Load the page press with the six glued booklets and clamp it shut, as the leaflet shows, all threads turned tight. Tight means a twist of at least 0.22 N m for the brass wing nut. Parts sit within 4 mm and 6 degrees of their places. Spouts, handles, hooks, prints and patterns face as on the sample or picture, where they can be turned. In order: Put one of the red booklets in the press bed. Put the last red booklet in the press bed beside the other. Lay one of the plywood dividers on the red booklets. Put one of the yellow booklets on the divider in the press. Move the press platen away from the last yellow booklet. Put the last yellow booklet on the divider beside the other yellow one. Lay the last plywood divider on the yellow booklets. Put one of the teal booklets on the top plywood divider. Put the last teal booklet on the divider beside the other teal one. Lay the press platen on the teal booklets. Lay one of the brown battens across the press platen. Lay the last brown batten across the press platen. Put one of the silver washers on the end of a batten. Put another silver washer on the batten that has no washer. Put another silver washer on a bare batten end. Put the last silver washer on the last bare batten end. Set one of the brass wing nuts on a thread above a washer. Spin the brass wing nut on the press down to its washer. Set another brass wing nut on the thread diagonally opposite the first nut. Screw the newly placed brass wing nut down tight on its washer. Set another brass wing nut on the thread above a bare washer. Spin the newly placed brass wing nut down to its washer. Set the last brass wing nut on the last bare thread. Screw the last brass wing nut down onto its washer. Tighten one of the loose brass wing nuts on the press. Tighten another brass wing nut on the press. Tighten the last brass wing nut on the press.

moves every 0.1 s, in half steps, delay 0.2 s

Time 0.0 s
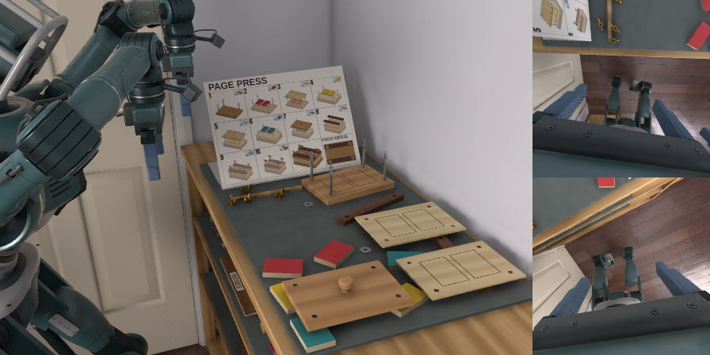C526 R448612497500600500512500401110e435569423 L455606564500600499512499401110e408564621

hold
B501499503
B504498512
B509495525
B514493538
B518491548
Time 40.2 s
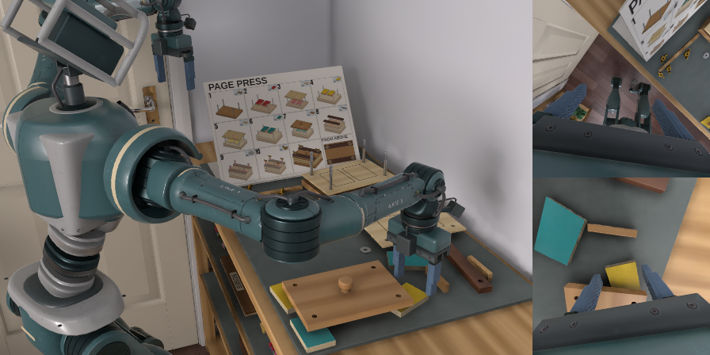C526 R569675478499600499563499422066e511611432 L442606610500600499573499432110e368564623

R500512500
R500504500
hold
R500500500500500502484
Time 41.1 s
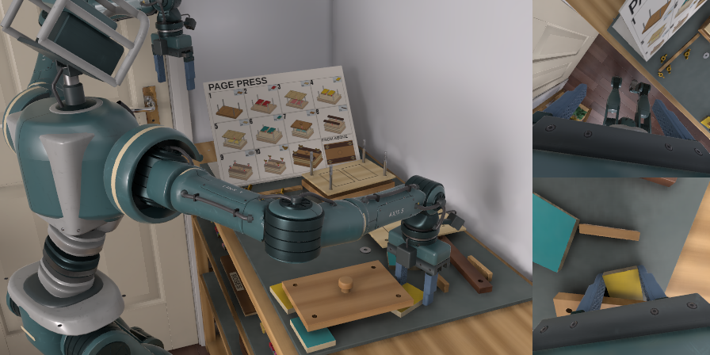C526 R570678478499600499563500422054e511611433 L442606610500600499573499432110e368564623

R506496492500498498496
R512494484
R518496472500500500500
R522498466
R524500462
R524500462
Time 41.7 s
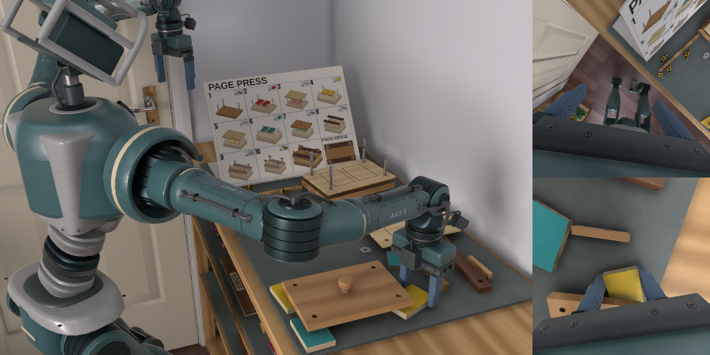C526 R573677473499600499564500423053e511611432 L442606610500600499573499432110e368564623

R522498464
R520490468
R512468480
R504444494
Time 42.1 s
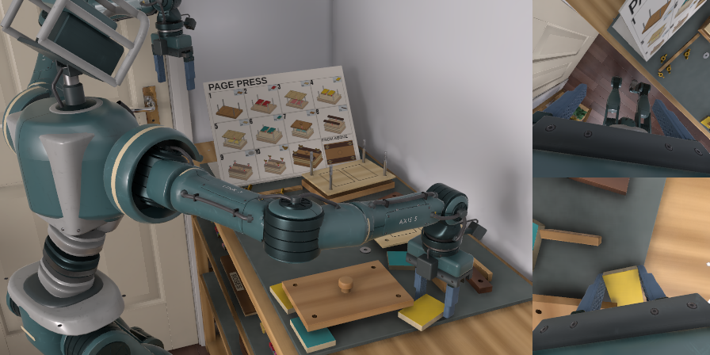C526 R578676465499600499564500423053e511611433 L442606610500600499573499432110e368564623

R500428498
R498422500
R498422504
R498424510500498500500
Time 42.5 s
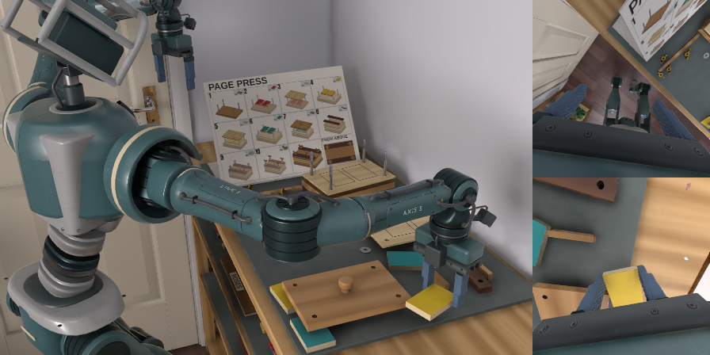C526 R579662464499600499564500423053e511610432 L442606610500600499573499432110e368564623

R494428524500492500500
R488434540500488500500
R480450566500482502500
R476468588500476502500
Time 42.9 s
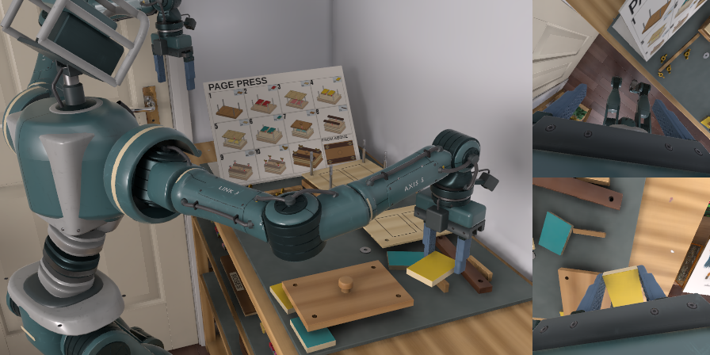C526 R578647468500600499566500425053e513610435 L442606610500600499573500432110e368564623

R474484600500472500500e524500536 Le502500500
R472496604500472500500
R472498604500472500500
R470502604500470502500
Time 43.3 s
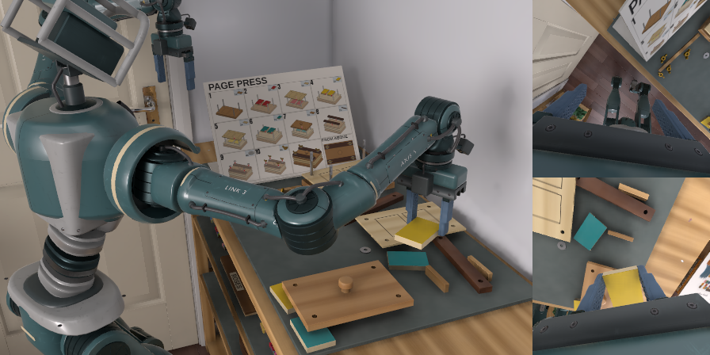C526 R572641489500600499580499441053e519611443 L442606610500600499573500432110e369564623

R472502604502470502500
R472500602502472500500
R472500602500472500500
R470500602500472500500
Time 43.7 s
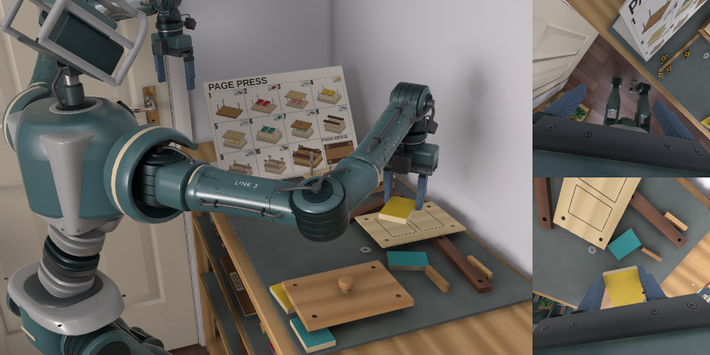C526 R565641512499600499592500460053e525613455 L442606610500600499573500432110e368564624

R472500604500472500500e520492570
R472500604502470500500e516484570
R472498604502470500500e512480574 Le500498500
R472500602500472500500e508480578 Le500500498
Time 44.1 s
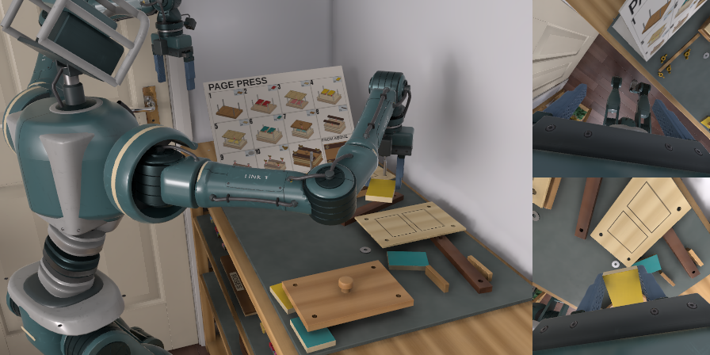C526 R559641534499600499598500481053e529611471 L442606610500600499573500432110e368564624

R472500602500472500500e504482584
R470498602502472500500
R472500602502472500500
R472500602500470500500
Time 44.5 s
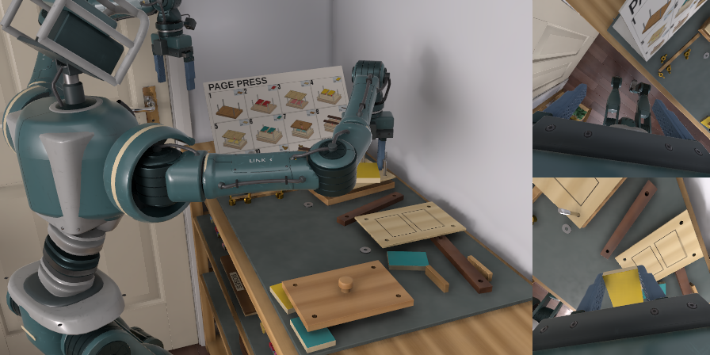C526 R553641557499600499600501502053e530608489 L442606610500600499573500432110e368563624

R472500604500470500500
R472500604502472500500
R472502602502472498500
R472508598500472498500
